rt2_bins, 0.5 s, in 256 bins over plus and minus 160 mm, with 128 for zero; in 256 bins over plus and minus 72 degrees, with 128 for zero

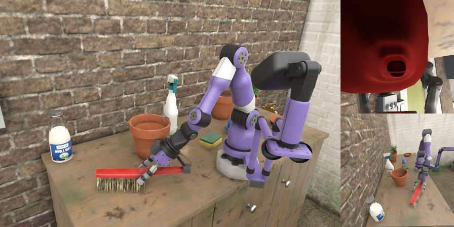R 316 174 50, 66 13 -74, -20 98 0, 54. Camera 155 790 526, 12 -91 -39, -99 -15 4

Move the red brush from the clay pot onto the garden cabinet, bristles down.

0 112 125 166 128 128 128 0
